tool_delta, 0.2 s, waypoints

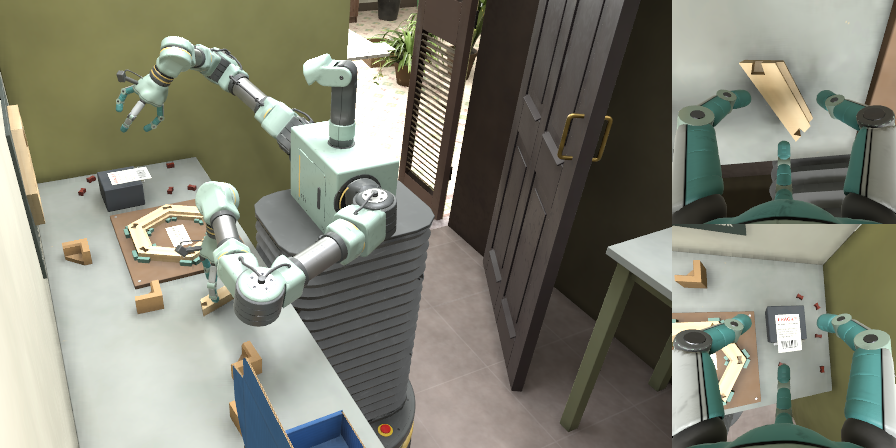R -528 733 1594, -59 81 -1, 5 5 100, 83, tips 0 -49 147, 43 25 146, -43 24 146. L -228 963 1186, 0 100 0, -75 0 66, 83, tips 0 49 147, 43 -25 146, -43 -25 146. Base. Camera 1013, 3 55 84, 100 -5 0

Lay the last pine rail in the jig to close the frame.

R500500500500500500501i500499501m500500500 L501499503500500500498t500498500i498501500m502502500 B500500500
